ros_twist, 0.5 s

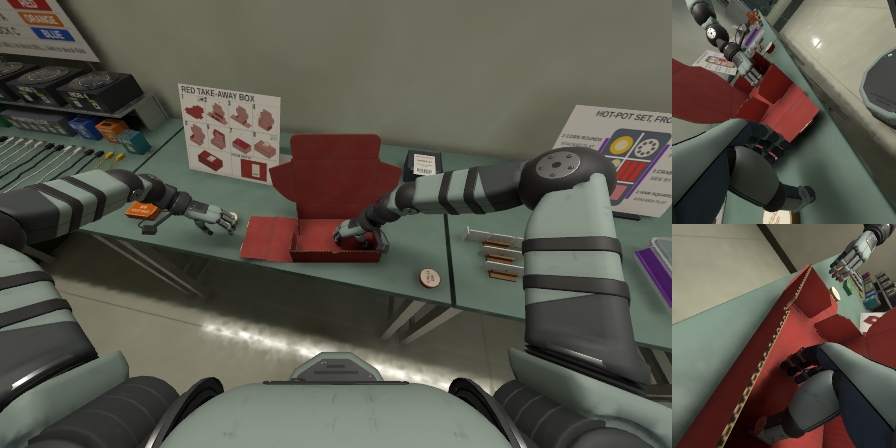R 478 -46 839, 0 -11 -99, 22 97 -10, 66, tips 13 0 104, 17 78 105, 4 79 105, -11 79 102. L 496 344 881, 1 -3 -100, -5 100 -3, 48, tips 13 -9 105, 18 -70 105, 3 -70 106, -11 -70 102. Base. Head 0 54. Camera 125 1 1432, 59 0 -81, 0 -100 0

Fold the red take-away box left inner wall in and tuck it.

right_twist: {linear: {x: 0.000, y: 0.000, z: 0.000}, angular: {x: 0.00, y: 0.00, z: 0.00}}
right_gripper: {position: 0.071}
right_thumb: {thumb_x: 0.000, thumb_y: 0.000, thumb_z: 0.000}
right_index: {index_x: 0.000, index_y: 0.000, index_z: 0.000}
right_middle: {middle_x: 0.000, middle_y: 0.000, middle_z: 0.000}
right_ring: {ring_x: 0.000, ring_y: 0.000, ring_z: 0.000}
left_twist: {linear: {x: 0.007, y: -0.003, z: -0.072}, angular: {x: 0.02, y: 0.00, z: 0.00}}
left_gripper: {position: 0.048}
left_thumb: {thumb_x: 0.000, thumb_y: 0.000, thumb_z: 0.000}
left_index: {index_x: 0.000, index_y: 0.000, index_z: 0.000}
left_middle: {middle_x: 0.000, middle_y: 0.000, middle_z: 0.000}
left_ring: {ring_x: 0.000, ring_y: 0.000, ring_z: 0.000}
cmd_vel: {linear: {x: 0.000, y: 0.000}, angular: {z: 0.000}}
head: {pan: 0.00, tilt: 0.00}
